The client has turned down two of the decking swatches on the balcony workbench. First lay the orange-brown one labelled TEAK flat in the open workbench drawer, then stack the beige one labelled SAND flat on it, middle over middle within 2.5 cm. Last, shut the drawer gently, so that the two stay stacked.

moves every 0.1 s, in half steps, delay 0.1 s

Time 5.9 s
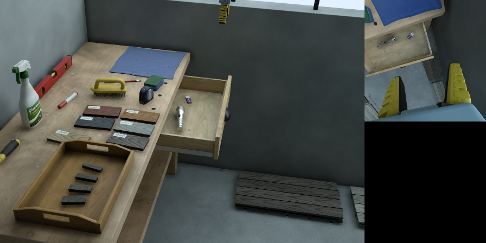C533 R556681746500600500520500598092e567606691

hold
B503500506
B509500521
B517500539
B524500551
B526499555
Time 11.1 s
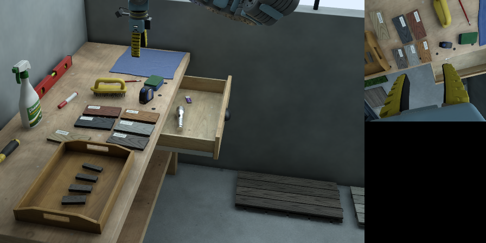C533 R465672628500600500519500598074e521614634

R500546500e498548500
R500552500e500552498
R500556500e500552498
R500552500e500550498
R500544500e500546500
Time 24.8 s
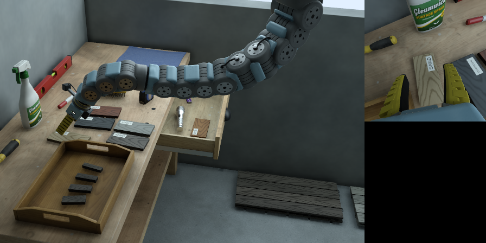C533 R399732585447583516530500596077e491676576

R500546500
R500534502
R500524500
R502516498
R502508500
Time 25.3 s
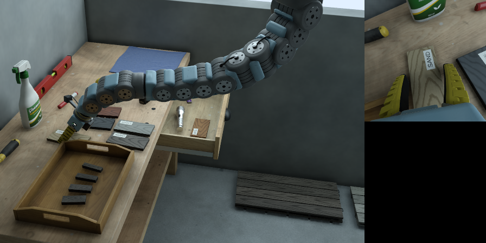C533 R400743585447583516530500595077e490679575

hold
hold
R500500498500500500460
R500500498500500500460
R500500500500500500460
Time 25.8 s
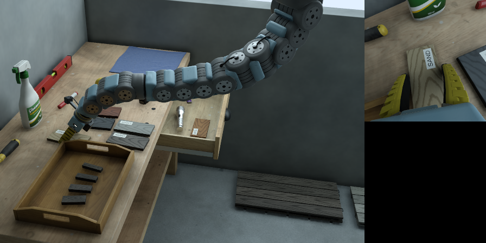C533 R399743585447583516530500596070e490679575

R500500500500500500490
R500500500500500500490
R500500500500500500490
hold
R500482500
R500458502500498500500
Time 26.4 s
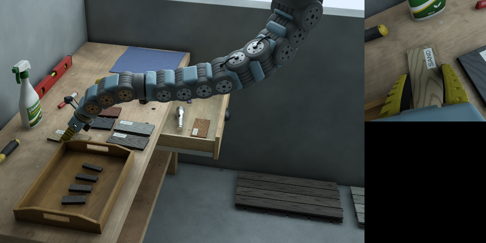C533 R400743585447583516530500596069e491679575

R501438506500492500500e509488521
R504424507500484500500e514484534
R513424512500480500500e515492550
R535450527500480498500e532506571
R555476537498478498500e548512590
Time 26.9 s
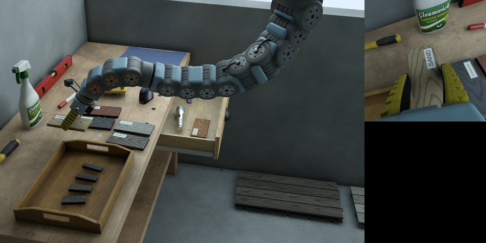C533 R403725587445583510518500598069e494678583

R565486543498478500500
R570492546500478500500
R572498548498476498500
R581502552498474498500e569514610
R589502558498474498500e575508610
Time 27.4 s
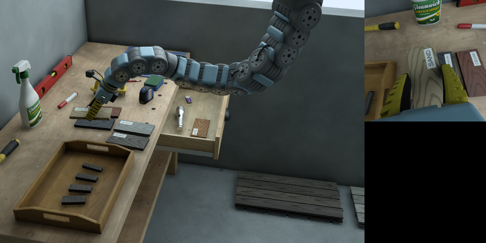C533 R425722600444583498494499600069e514685616

R593506559498474498500
R593504559498474498500
R593502559497472497500
R591500558498472498500
R591502560498474498500
